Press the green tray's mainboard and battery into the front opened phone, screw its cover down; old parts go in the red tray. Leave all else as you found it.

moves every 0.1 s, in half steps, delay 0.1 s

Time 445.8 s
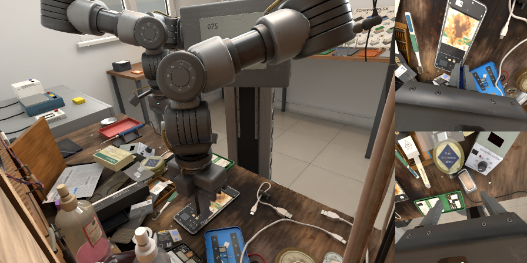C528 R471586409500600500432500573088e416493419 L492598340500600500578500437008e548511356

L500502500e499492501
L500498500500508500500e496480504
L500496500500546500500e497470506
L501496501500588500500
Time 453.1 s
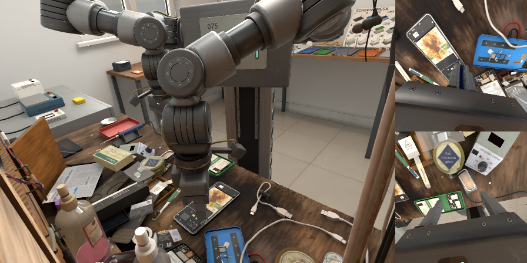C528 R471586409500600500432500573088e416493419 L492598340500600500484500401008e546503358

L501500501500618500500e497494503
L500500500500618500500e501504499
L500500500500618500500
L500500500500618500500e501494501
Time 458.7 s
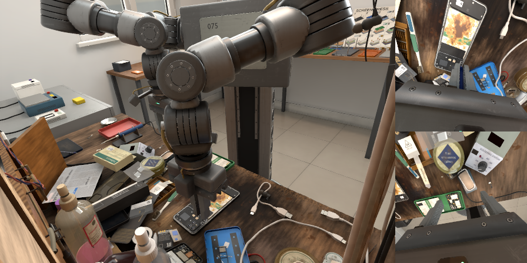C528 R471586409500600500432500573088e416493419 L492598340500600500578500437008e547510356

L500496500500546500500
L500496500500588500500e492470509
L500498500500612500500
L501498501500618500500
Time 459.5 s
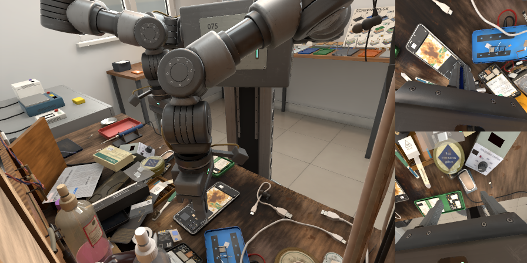C528 R471586409500600500432500573088e416493419 L492598341501600500464501407008e545502359

L500498500500618500500e497494503
L500500500500616500500e500500500
L500500500500618500500e501502499
L501500501500618500500e506502497
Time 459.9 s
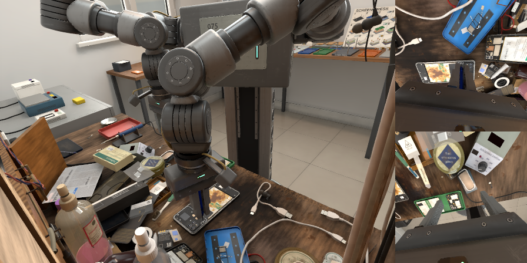C528 R471586409500600500432500573088e416493419 L492598341501600500406501465008e545500360

L501500501500618500500
L500500500500618500500e503496500
L500498500500620500500e504498498
L500500500500618500500e507504495
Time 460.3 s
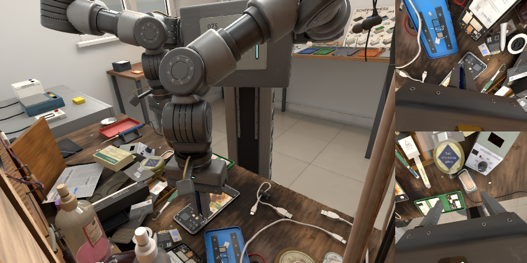C528 R471586409500600500432500573088e416493419 L492598341500600499417501556008e545499360

L501500499500618500500e501500499
L501500499500618500500e501500499
L500500500500618500500e501502499
L500500500500618500500e501502499
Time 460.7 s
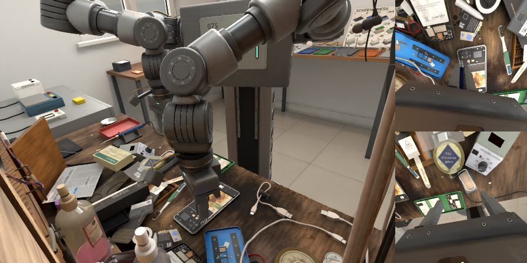C528 R471586409500600500432500573088e416493419 L492598340500600499475501597008e545499359

L500500500500620500500e499498501
L500500500500620500500e499496501
L499500501500620500500e500502500
L500498500500612500500
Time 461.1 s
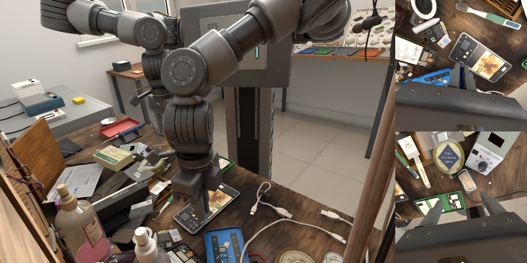C528 R471586409500600500432500573088e416493419 L492598340500600500557501582008e545499359

L500502500500572500500
L500504500
hold
hold
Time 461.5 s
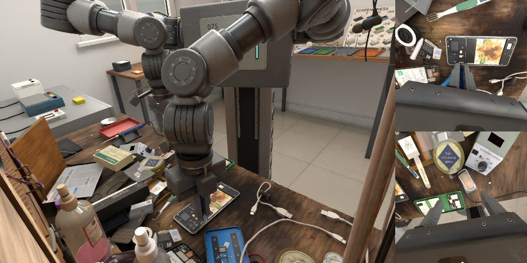C528 R471586409500600500432500573088e416493419 L492598340499600500586501552008e545498360

hold
L500504500501492499500
L500504500501484499500
L501504501500478500500
L501506501500470500500
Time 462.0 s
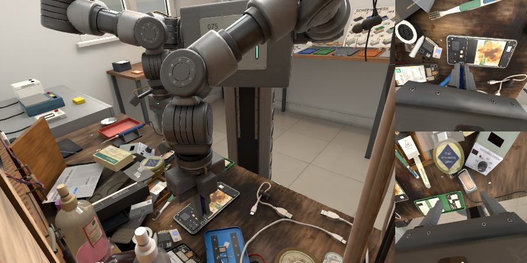C528 R471586409500600500432500573088e416493419 L492598340500600500582500558008e545499360

L500506500500436500500
L500506500500398500500
L500506500500378500500
L500506500501374501500
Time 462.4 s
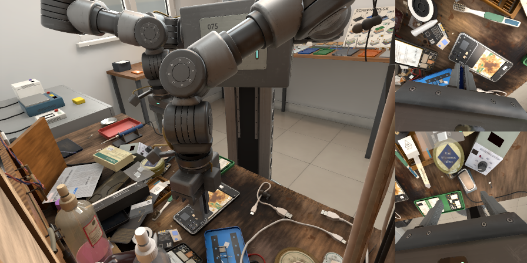C528 R471586409500600500432500573088e416493419 L492598341500600499542501591008e546502358

L501506501501374501500
L501506501500374500500
L501506501500374500500e501522496
L500506500501372499500e497508500
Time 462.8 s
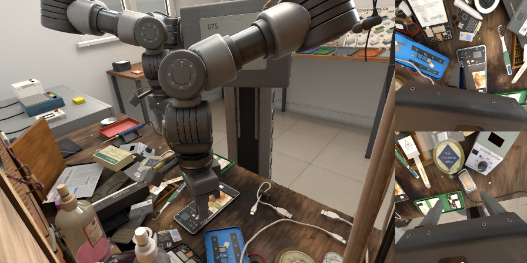C528 R471586409500600500432500573088e416493419 L492598341500600499446501584008e548509356

L500506500501372499500e496504502
L501506501500372500500e496504502
L501506501500374500500e500502500
L501506501500374500500e500502500
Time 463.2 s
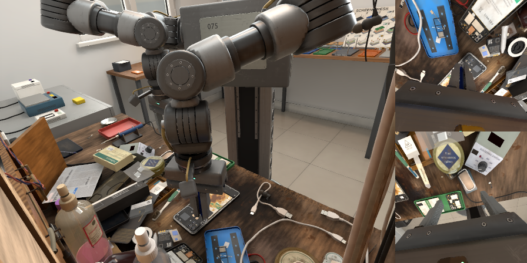C528 R471586409500600500432500573088e416493419 L492598341500600499402500522008e547509356

L501506501503372500500e496504502
L501506501503374500500e496504502
L500506500501374499500e494500503
L501506501500372500500e496502502
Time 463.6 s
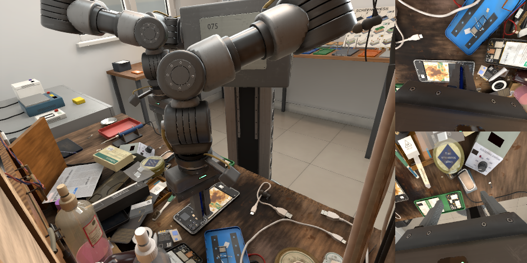C528 R471586409500600500432500573088e416493419 L492598340500600500429500430008e547508356

L501506501500374500500e497508500
L500506500500372500500e501506499
L500506500503372500500e501506499
L500506500501374501500e501506499
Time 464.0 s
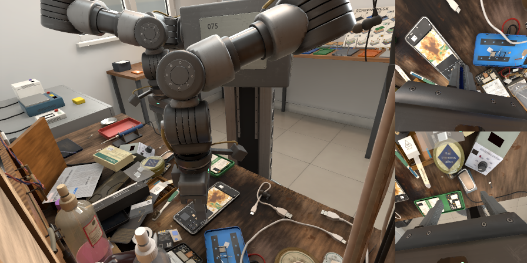C528 R471586409500600500432500573088e416493419 L492598340500600500499500400008e547509356

L500506500500372500500e501506499
L501506501500380500500
L500506500500422500500
hold
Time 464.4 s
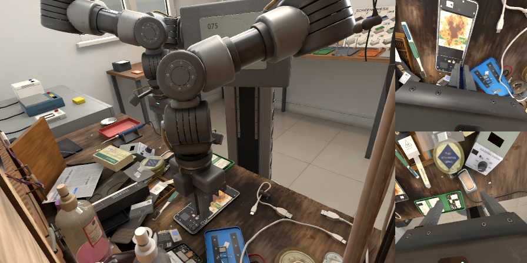C528 R471586409500600500432500573088e416493419 L492598340500600500576500435008e548511356

hold
hold
hold
L500502500
L500498500501506501500e503490500
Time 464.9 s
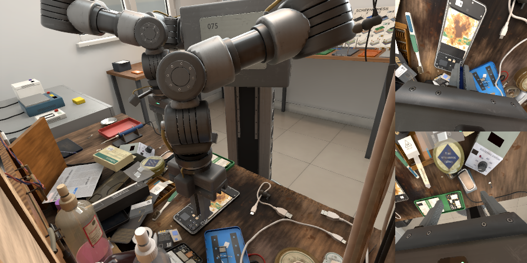C528 R471586409500600500432500573088e416493419 L492598340500600500578500437008e548511356

L500496500501546501500e500478503
L500496500500588500500
L499498501500612500500
L500500503500618500500
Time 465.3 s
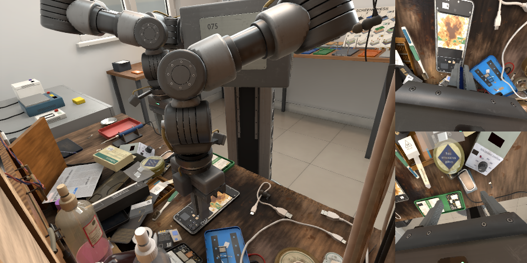C528 R471586409500600500432500573088e416493419 L492598340500600500555500416008e547507356

L500500500500620500500
L500498500500620500500e488468513
L500498500500618500500
L501498501500618500500e495478509
